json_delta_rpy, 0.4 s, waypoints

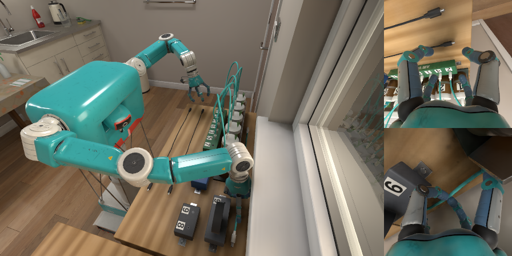R 667 -157 26, 13 0 -99, 99 10 13, 2, tips 0 -8 110, 77 0 121, 0 7 112, -85 0 118. L 390 354 97, 32 -9 -94, -46 85 -24, 72, tips 0 43 123, 43 0 123, 0 -43 123, -43 0 123. Base. Camera 628 -539 672, -24 72 -66, 96 29 -4

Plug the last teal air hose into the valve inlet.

{"right": {"position": {"x": 0.3, "y": -0.2, "z": 9.4}, "rotation": {"roll": 1.3, "pitch": -2.1, "yaw": -1.5}, "grip": 0.00, "thumb": {"thumb_x": 0.0, "thumb_y": 5.1, "thumb_z": -3.7}, "index": {"index_x": -0.9, "index_y": 0.0, "index_z": 0.4}, "middle": {"middle_x": 0.0, "middle_y": -11.3, "middle_z": -8.6}, "ring": {"ring_x": 0.2, "ring_y": 0.0, "ring_z": 0.3}}, "left": {"position": {"x": 0.0, "y": 0.0, "z": -0.1}, "thumb": {"thumb_x": 0.0, "thumb_y": -0.2, "thumb_z": -0.1}, "index": {"index_x": 0.1, "index_y": 0.0, "index_z": -0.1}, "middle": {"middle_x": 0.0, "middle_y": 0.0, "middle_z": -0.1}, "ring": {"ring_x": -0.3, "ring_y": 0.0, "ring_z": 0.0}}, "base": {"forward": 0.1, "left": 0.0, "turn_left": 0.0}}
